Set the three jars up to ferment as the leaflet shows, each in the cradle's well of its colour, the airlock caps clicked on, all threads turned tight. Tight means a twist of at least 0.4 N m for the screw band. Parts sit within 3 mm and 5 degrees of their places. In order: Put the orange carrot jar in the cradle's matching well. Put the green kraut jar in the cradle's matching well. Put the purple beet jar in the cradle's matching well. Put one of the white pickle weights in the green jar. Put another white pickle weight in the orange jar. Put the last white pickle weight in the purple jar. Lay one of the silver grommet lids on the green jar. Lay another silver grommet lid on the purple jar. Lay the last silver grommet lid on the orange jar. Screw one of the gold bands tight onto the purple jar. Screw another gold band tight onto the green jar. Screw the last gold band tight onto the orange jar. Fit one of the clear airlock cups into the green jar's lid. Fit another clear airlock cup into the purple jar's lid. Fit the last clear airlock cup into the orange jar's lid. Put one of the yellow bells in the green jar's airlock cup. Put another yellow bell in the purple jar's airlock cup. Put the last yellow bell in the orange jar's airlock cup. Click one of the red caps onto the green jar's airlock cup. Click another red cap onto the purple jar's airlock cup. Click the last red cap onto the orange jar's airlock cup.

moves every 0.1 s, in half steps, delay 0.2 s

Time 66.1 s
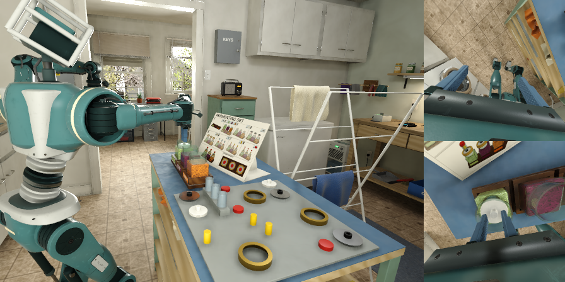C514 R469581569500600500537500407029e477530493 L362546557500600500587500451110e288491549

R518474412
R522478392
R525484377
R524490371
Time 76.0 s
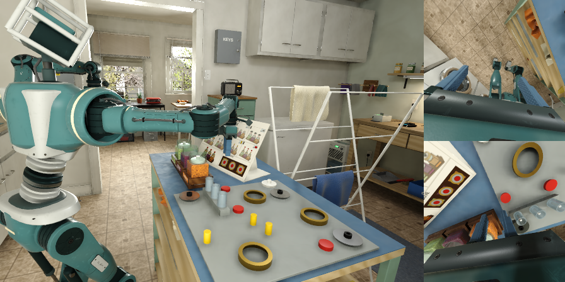C514 R525577500500600500517500401029e501530428 L363546557500600500587500451110e288491549

R500500500
hold
B499498501
B497494506
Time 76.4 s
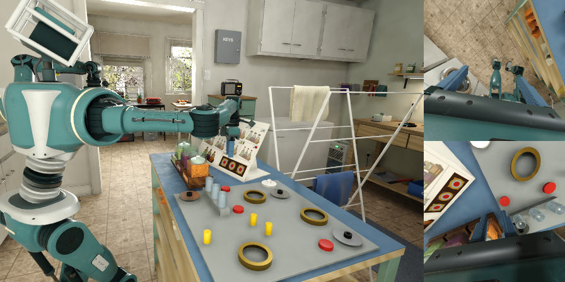C514 R526578500500600500516500401029e501530428 L362546557500600500587500451110e288491549

B494488513
R500500498 B491481519
B489475524
B487470528
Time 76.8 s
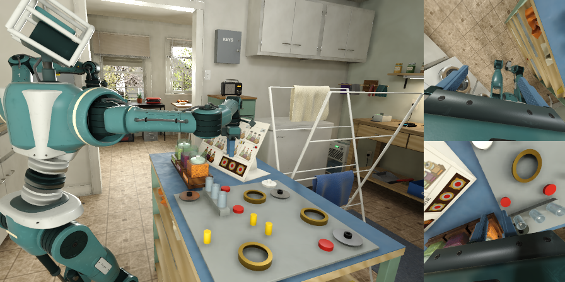C514 R527578501500600500519500402029e503530428 L362546554500600500589500454110e288491545

B485467532
B484465534
B484464535
B485465534
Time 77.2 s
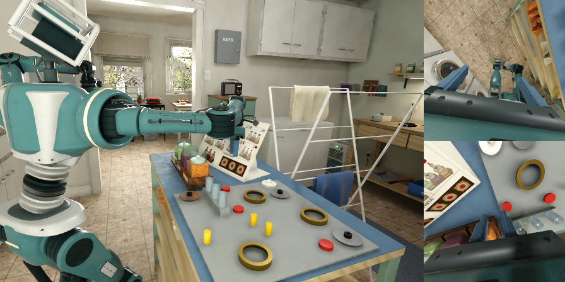C514 R531578503500600500527500404029e513530428 L362546542500600500592500461110e289491528

B486467531
B487471528
B489476523
B491482518
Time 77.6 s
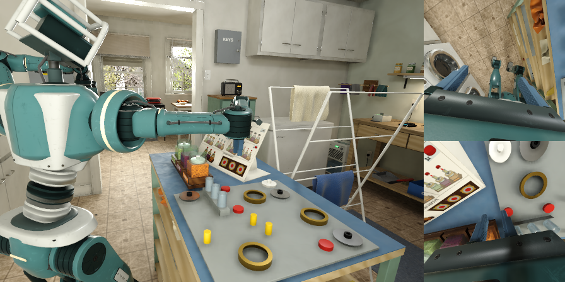C514 R536578506500600500537500407029e527530431 L364546527500600500596500471110e292491503

B495489512
B498495505
hold
hold
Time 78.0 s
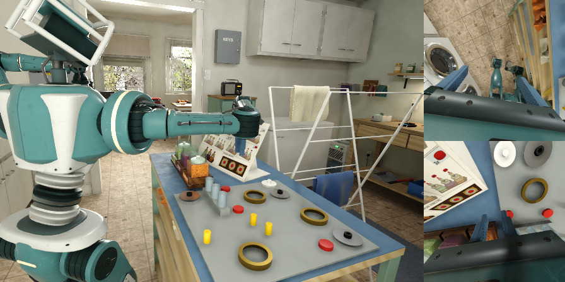C514 R537578508500600500541500409029e531530432 L365546521500600500597500475110e294491495

hold
hold
R515508489500502500508
R532518477500504500500
R553528469500508500500
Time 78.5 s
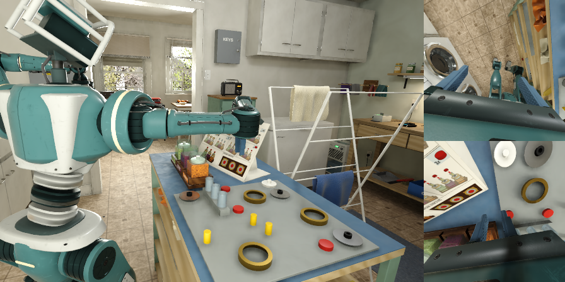C514 R537578508500600500540500409029e531530432 L365546522500600500597500475110e294491495

R568536472500512500500
R584544478500516500500
R593550489500516500500
R591550502500516498500
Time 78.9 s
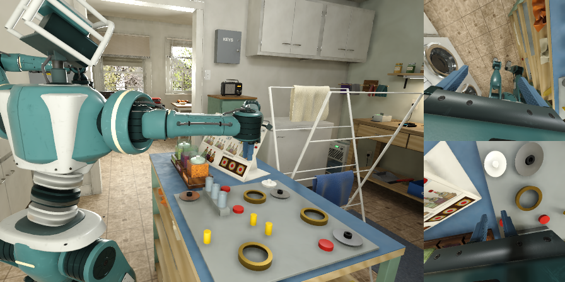C514 R549584502500600500534500406030e532532428 L365546522500600500597500475110e294491495

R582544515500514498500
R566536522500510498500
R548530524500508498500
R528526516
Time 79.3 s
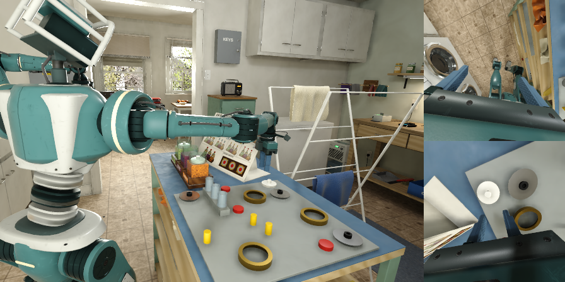C514 R566594502499600500524500403037e531534436 L365546522500600500597500475110e294491495

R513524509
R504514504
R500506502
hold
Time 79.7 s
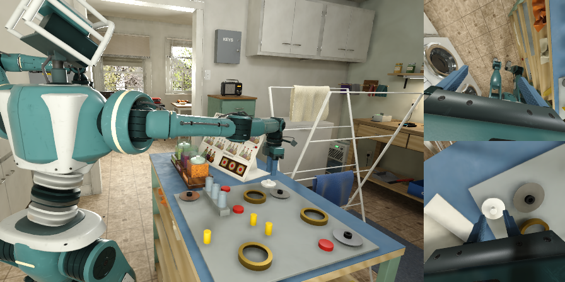C514 R573600506500600500521500402037e527537446 L365546522500600500597500475110e294491495

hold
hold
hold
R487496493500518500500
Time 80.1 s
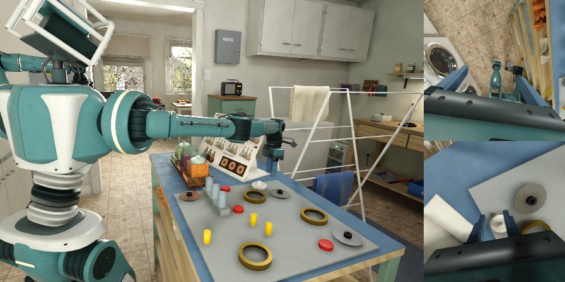C514 R573601506500600500521500402037e528537446 L365546522500600500597500475110e294491495

R473492486500536500500
R466490483500548500500
R465492485500550500500
R465496489500548500500
